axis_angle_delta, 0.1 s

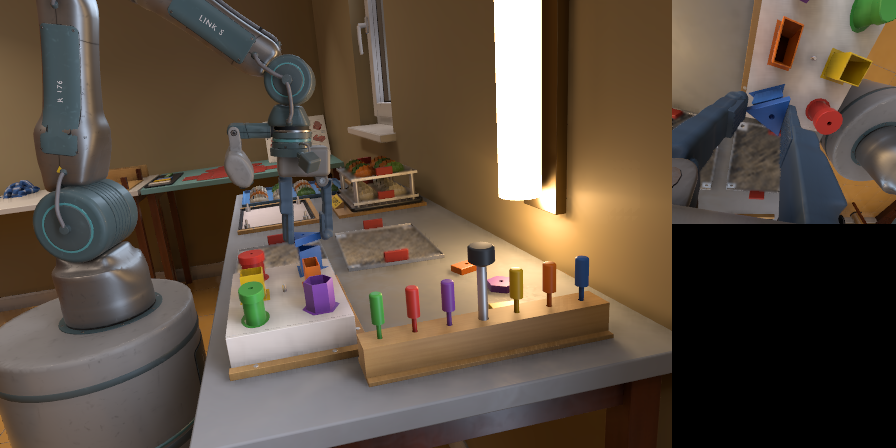R 353 -133 118, -12 2 -99, -98 15 12, 45. Base. Camera 197 -886 336, 28 92 -26, 94 -32 -11

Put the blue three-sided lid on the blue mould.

position: 0.2 -0.1 -1.0; rotation: 0.03 0.05 -1.00 0.5; gripper: 3.5
base: 0.0 0.0 0.0
